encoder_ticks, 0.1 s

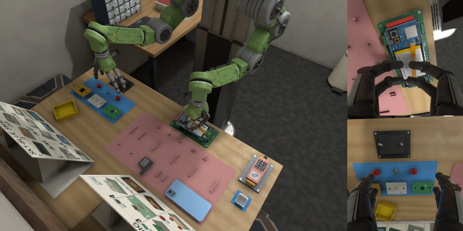R joints 14 -30 77 68 115 154 11, 425 -285 106, 0 0 -100, 0 100 0, 126, tips 18 -74 147, 18 74 147, -18 74 147, -18 -74 147. L joints -10 -48 70 86 52 -137 44, 351 151 49, 1 0 -100, -95 30 -1, 9, tips 18 14 129, 18 -11 129, -18 -11 129, -18 11 129. Torso joints 692. Base. Camera 894 444 889, -50 -37 -79, -61 79 1
2209,1709,2919,2825,3353,3801,2168,126,18,-74,147,18,74,147,-18,74,147,-18,-74,147,1940,1498,2844,3030,2638,491,2544,9,18,14,129,18,-11,129,-18,-11,129,-18,11,129,692,0,0,2048

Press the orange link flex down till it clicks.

2209,1710,2918,2825,3353,3801,2168,126,18,-74,147,18,74,147,-18,74,147,-18,-74,147,1941,1460,2822,3060,2606,534,2581,12,18,14,131,18,-14,131,-18,-15,131,-18,15,131,692,0,0,2048
